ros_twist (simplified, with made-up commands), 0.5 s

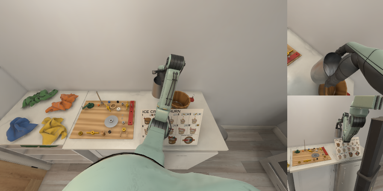R 579 -400 356, 1 -3 -100, 94 -35 2, 106, tips 19 -5 149, 31 121 150, 8 118 150, -13 51 67. Base. Head -25 49. Camera 101 -35 872, 60 -28 -75, -43 -90 0

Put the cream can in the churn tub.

twist: {linear: {x: -0.089, y: -0.215, z: -0.014}, angular: {x: -0.06, y: 0.01, z: -0.11}}
gripper: {position: 0.091}
thumb: {thumb_x: 0.000, thumb_y: 0.000, thumb_z: 0.000}
index: {index_x: 0.000, index_y: 0.000, index_z: 0.000}
middle: {middle_x: 0.000, middle_y: 0.000, middle_z: 0.000}
ring: {ring_x: 0.000, ring_y: 0.000, ring_z: 0.000}
cmd_vel: {linear: {x: 0.000, y: 0.000}, angular: {z: 0.000}}
head: {pan: 0.00, tilt: 0.00}
